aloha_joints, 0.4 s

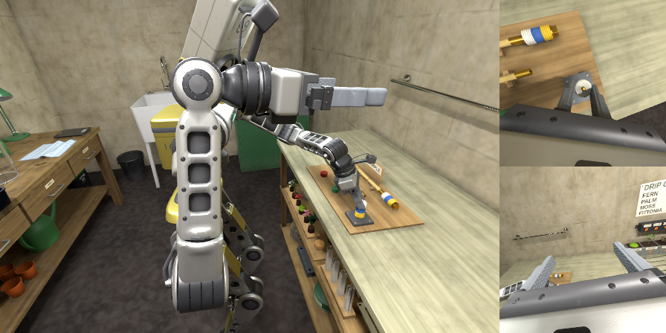R joints 25 65 53 129 -90 88 12, 335 -378 537, 96 26 -13, 27 -96 6, 110. L joints 56 7 -68 84 -147 82 48, 520 -51 83, 46 -15 -88, -33 -95 -1, 28. Torso joints 409. Base. Camera 225 -748 627, -9 87 -49, 100 6 -7
[0.980, 0.114, -1.191, 1.469, -2.573, 1.430, 0.835, 0.26, 0.432, 1.129, 0.929, 2.245, -1.579, 1.544, 0.211, 1.00, 0.409, 0.000, 0.000, 0.000]

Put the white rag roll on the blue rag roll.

[0.979, 0.114, -1.192, 1.468, -2.573, 1.428, 0.835, 0.40, 0.432, 1.129, 0.929, 2.245, -1.580, 1.544, 0.211, 1.00, 0.409, 0.000, 0.000, 0.000]
